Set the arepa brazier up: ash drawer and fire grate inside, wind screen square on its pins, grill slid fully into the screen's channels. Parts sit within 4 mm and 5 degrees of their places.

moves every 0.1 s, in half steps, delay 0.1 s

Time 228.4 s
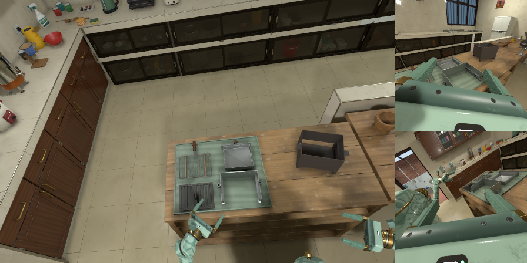C554 R608781319407506537537523590110e664842266 L473792349558507581579520442110e442844258

hold
R500498500
R498492499504498502500
R494484499511494505500e501498503
R490474497516492508500e505494503
R488462496521490513500e506492505
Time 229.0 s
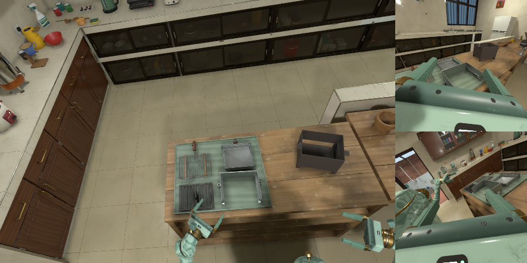C554 R607779319407504535535520591110e664842266 L473792349558507581579520442110e442844258

R487452498525488517500e507490508
R488442501529488523500e506488510
R494432504532490530500e508488511
R500424509531492536500e508486511
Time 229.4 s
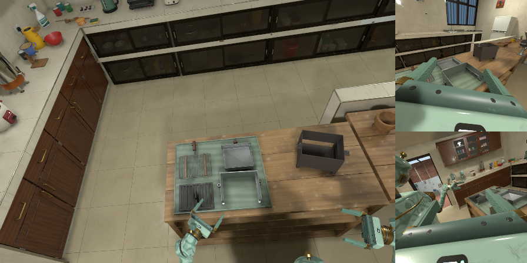C554 R605769318405487527526507596110e666839268 L473792349558507581579520442110e442844258

R511418519529498541500e509484513
R521416533524506546500e509482513
R533420550518514549500e509482513
R543430571508522551500e510480512
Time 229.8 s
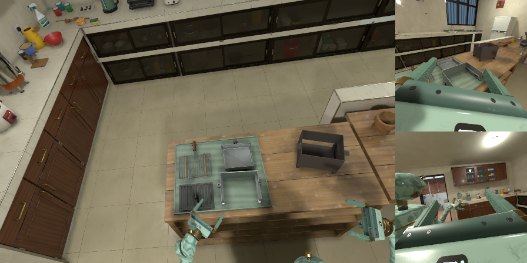C554 R607752323412456519524494597110e668835271 L473792349558507581579520442110e442844258

R553446594498532548500e512480513
R561468615486542542500e512478513
R564496635473548536500e513476511
R565528647462554526500e511476510
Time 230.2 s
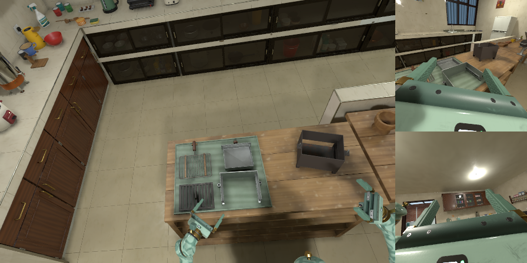C554 R618741342438430536545505589110e671831274 L473792349558507581579520442110e442844258

R562564648452556512500
R560596644442554500500e513476506
R556624629437550488500e514474507
R550650610431544477500e513474504
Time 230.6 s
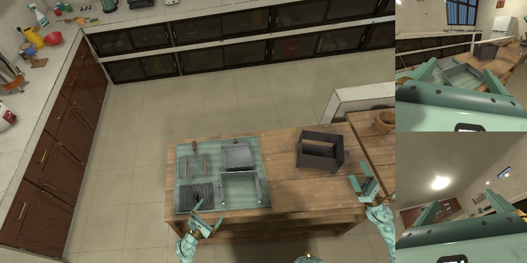C554 R631752373467443576573536558110e673825277 L473792349558507581579520442110e442844258

R544662582429536469500e512474504
R540668558427528463500e512474504
R536664531429518462500e512476504
R533654510434510462500e512478504
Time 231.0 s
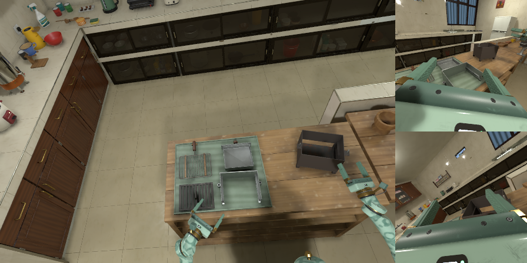C554 R641786392485494599592537516110e675820278 L473792349558507581579520442110e442844258

R531636491439504465500e510478503
R526620479445500468500e507482504
R521598472452496471500e505484503 L499498497
R519580471458494477500e504486502
